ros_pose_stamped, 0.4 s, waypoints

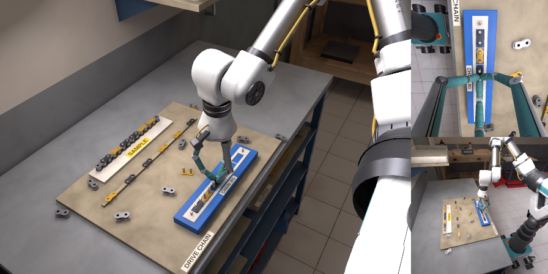R 412 -186 60, 0 0 -100, 87 -49 0, 2, tips 0 -6 199, 7 4 200, -7 4 199. Base. Camera 104 314 694, 43 -63 -65, -84 -54 -3
pose: {position: {x: 0.4119, y: -0.1865, z: 0.0601}, orientation: {x: -0.864, y: -0.503, z: 0.000, w: 0.002}}
gripper: {position: 0.0021}
thumb: {thumb_x: 0.0000, thumb_y: -0.0064, thumb_z: 0.1995}
index: {index_x: 0.0068, index_y: 0.0042, index_z: 0.1997}
middle: {middle_x: -0.0070, middle_y: 0.0039, middle_z: 0.1995}
base: {forward: 0.0000, left: 0.0000, turn_left: 0.000}

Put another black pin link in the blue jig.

pose: {position: {x: 0.4114, y: -0.1867, z: 0.0548}, orientation: {x: -0.877, y: -0.480, z: -0.005, w: 0.006}}
gripper: {position: 0.0000}
thumb: {thumb_x: 0.0000, thumb_y: -0.0028, thumb_z: 0.1983}
index: {index_x: 0.0010, index_y: 0.0018, index_z: 0.1977}
middle: {middle_x: -0.0014, middle_y: 0.0007, middle_z: 0.1974}
base: {forward: 0.0000, left: 0.0001, turn_left: 0.000}
